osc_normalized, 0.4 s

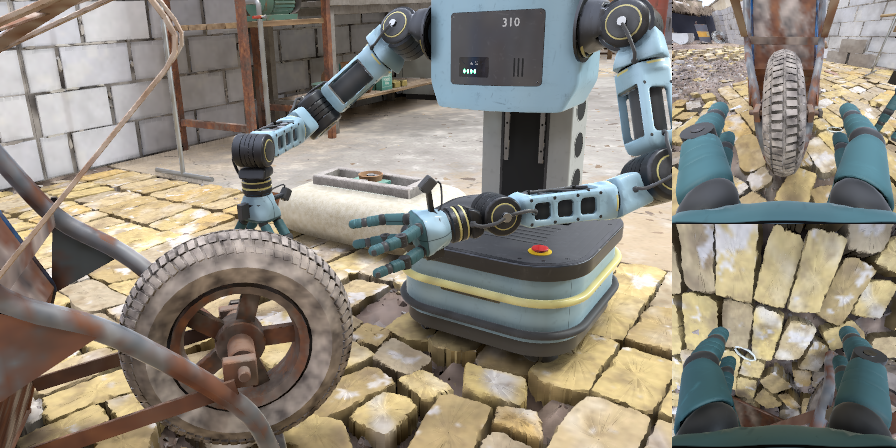R 480 -330 262, 0 0 -100, 0 100 0, 112, tips 19 -66 131, 19 66 131, -19 66 131, -19 -66 131. L 557 -5 370, 76 -63 -14, -64 -77 0, 112, tips 19 66 131, 19 -66 131, -19 -66 131, -19 66 131. Camera 1303 542 722, -73 -60 -32, -62 78 -5

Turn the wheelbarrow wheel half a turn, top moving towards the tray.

[0.003, -0.006, -0.224, 0.000, 0.000, 0.000, -1.00, 0.000, 0.000, 0.000, 0.000, 0.000, 0.000, 0.000, 0.000, 0.000, 0.000, 0.000, 0.000, -0.001, -0.001, -0.224, 0.000, 0.000, 0.000, -1.00, 0.000, 0.000, 0.000, 0.000, 0.000, 0.000, 0.000, 0.000, 0.000, 0.000, 0.000, 0.000]
